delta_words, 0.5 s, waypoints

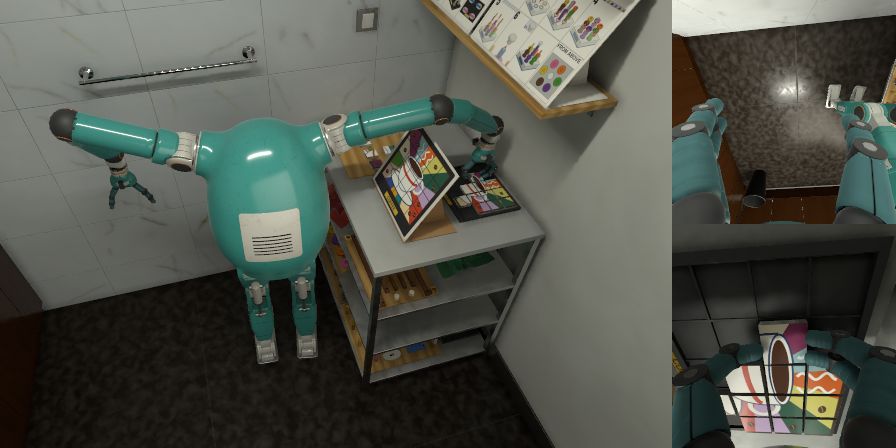R 545 1230 1433, -5 100 -1, 96 5 29, 41, tips 0 -29 130, 12 28 131, -12 28 131. L -763 1298 1356, 0 100 0, 99 0 15, 126, tips 0 75 145, 12 -74 147, -12 -74 147. Base. Camera 2109, 1 72 69, 100 -1 0

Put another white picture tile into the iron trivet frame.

R right 0 open 7t500496500i500503500m500503500 L right 0 B500500500
